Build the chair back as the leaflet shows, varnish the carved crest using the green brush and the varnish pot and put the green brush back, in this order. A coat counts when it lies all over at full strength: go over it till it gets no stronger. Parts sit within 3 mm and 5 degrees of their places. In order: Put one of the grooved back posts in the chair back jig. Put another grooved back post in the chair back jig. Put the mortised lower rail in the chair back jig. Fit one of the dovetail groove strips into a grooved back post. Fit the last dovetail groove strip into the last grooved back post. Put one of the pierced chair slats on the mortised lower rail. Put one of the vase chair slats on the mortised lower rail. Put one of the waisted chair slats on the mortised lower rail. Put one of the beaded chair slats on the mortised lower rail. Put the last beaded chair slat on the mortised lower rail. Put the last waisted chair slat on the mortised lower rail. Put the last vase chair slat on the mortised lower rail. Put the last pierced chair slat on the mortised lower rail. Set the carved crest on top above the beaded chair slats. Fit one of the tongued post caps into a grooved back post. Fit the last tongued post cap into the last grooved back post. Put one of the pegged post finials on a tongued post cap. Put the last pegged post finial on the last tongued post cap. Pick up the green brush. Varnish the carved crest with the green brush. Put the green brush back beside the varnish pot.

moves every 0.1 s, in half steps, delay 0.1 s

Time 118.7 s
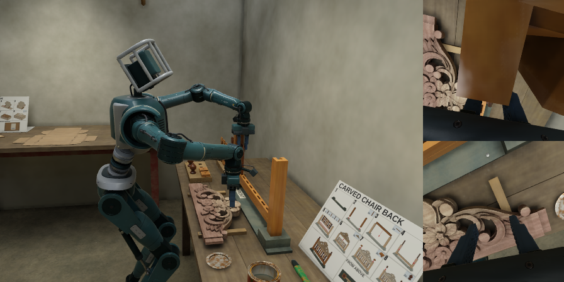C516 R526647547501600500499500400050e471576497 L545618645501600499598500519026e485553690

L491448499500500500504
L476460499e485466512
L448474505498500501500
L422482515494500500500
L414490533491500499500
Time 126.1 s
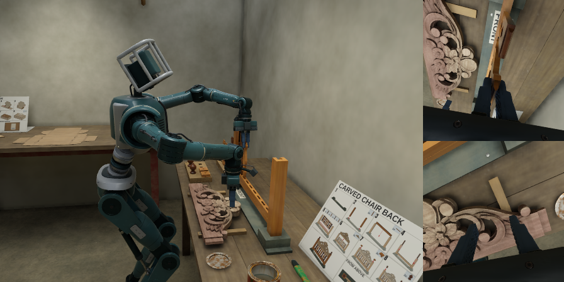C516 R526647547501600500499500400050e471576497 L548612629505596474598500518009e486554689

hold
L501500502
L501500502
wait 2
L499506503
L499514503
L501524502
L500528500
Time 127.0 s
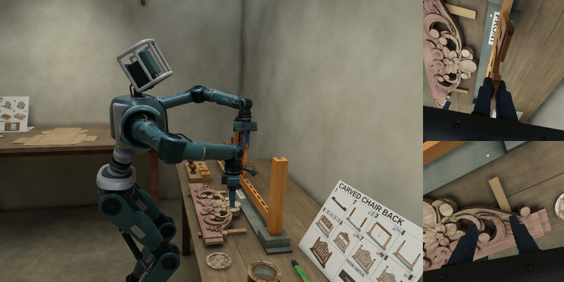C516 R526647547501600500499500400050e471576497 L548613630505596474598500519009e486555690

L500528500
L500524500
L500514500
L500504500
hold
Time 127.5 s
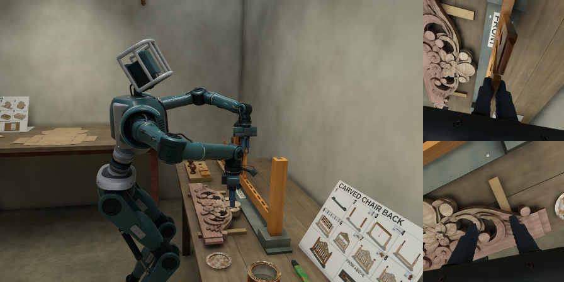C516 R526647547501600500499500400050e471576497 L548619630505596474598500519009e487558690

hold
L500504500500500500517
hold
L500500500
hold
L500490500
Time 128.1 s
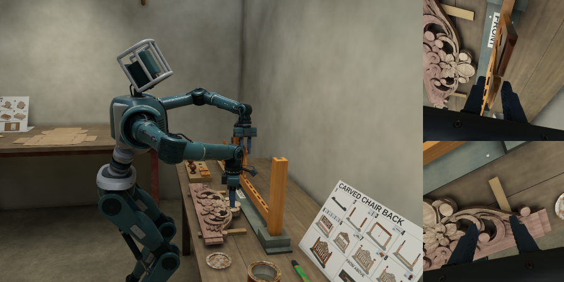C516 R526647547501600500499500400050e471576497 L548620630505596474598500519026e487558690

L500476500
L501454502500500500504e492472497
L501432502
L500414515502500499500
L498406539
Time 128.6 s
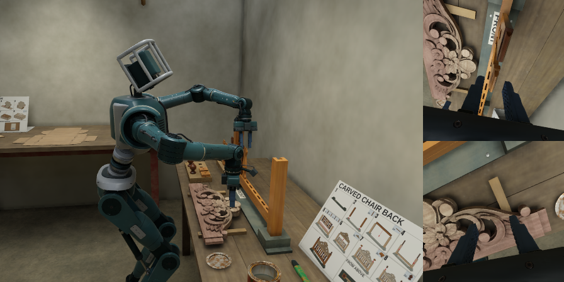C516 R526647547501600500499500400050e471576497 L548610630505596474598500519030e485553690

L497408570504500500500
L496420594507500502500
L495440609510500503500
L495462620510500503500
L494480627510500503500e472488560
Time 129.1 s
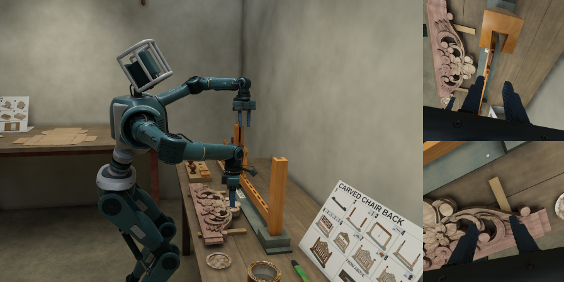C516 R526647547501600500499500400050e471576497 L546588650505598479598499518030e479543699

L492498628508500503500e472494560
L492514628507502502500
L493528625507502502500
L494538623507500502500
L493544621507500502500
